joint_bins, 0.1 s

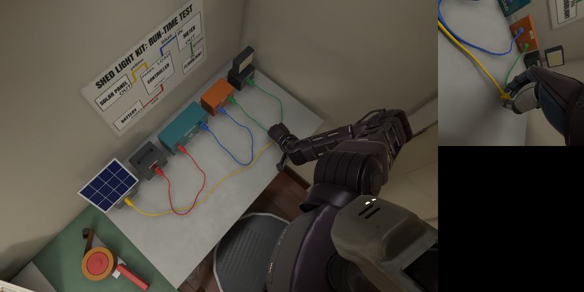R joints -41 51 -16 105 -28 -56 80, 196 -418 30, -12 -39 -91, 92 -38 4, 9, tips 13 28 104, 20 50 106, 5 49 105, -8 34 48, -18 34 44. Torso joints 879. Base. Camera 227 45 1075, 14 -30 -94, -91 -41 0

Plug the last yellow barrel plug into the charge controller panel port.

134 128 121 137 129 121 114 0 128 128 128 128 128 128 128 128 128 128 128 128 128 128 128 128 128 128 128
